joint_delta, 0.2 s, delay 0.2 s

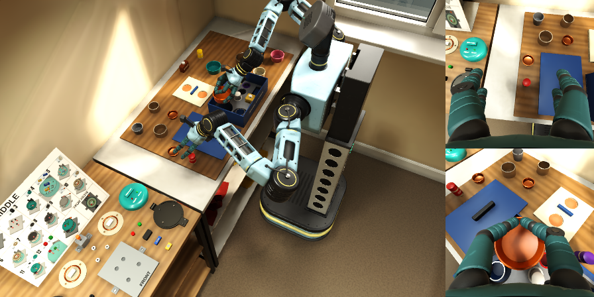R joints 115 20 -113 121 -124 47 -11, 447 82 142, 53 47 -71, 67 -75 0, 0, tips 19 -8 131, 19 8 131, -19 49 132, -19 -49 132. L joints 85 114 -68 136 -94 67 -60, 403 417 211, 61 5 -79, 9 -100 0, 112, tips 19 66 131, 19 -66 131, -19 -66 131, -19 66 131. Torso joints 618. Base. Camera -178 1031 1316, 32 -47 -82, -88 -47 -7

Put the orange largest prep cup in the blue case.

R425482466490379508562499t500501501i500500500m500497500r500503500 B500500500
